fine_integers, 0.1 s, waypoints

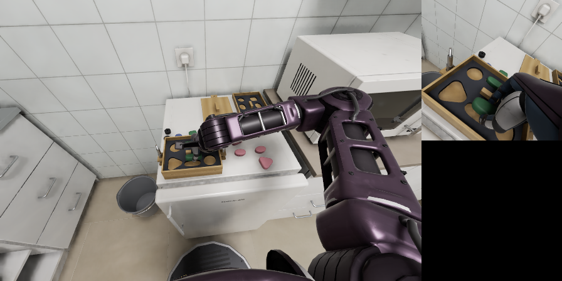R 426 -6 86, -12 25 -96, 99 3 -12, 9, tips 13 24 104, 13 53 106, 5 38 53, -9 35 47, -18 35 43. Base. Camera 128 -14 513, 63 -11 -77, -17 -99 0
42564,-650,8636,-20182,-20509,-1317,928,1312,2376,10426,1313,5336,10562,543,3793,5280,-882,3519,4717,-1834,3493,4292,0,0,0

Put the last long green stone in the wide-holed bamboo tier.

42929,283,8561,-20155,-20555,-1423,0,1453,3594,10110,1409,4155,10131,540,3743,5347,-853,3492,4738,-1799,3494,4282,-2,-2,-11
